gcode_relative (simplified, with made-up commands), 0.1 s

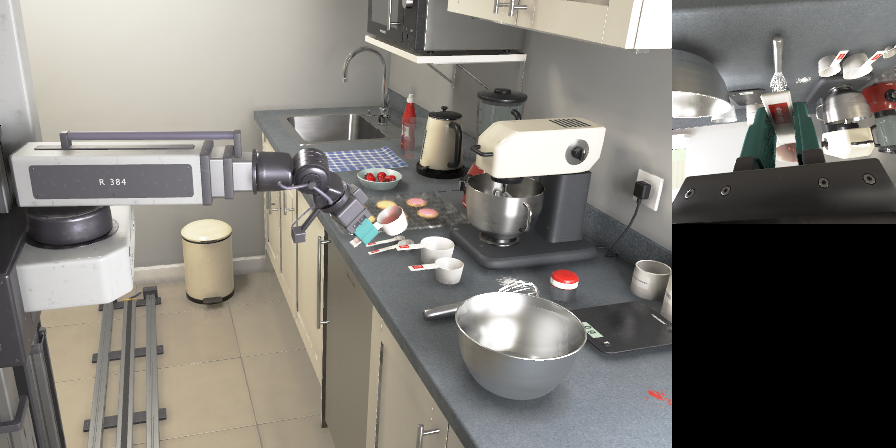R 595 -55 1146, 63 11 -77, -18 98 0, 21. Base. Camera 223 -1168 1658, 25 89 -39, 96 -26 2

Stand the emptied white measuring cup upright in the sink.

G91 G1 X0.0 Y0.0 Z0.0 A0.0 B0.0 C0.0 S0.0
M100 (base) 0.0 8.6 0.0
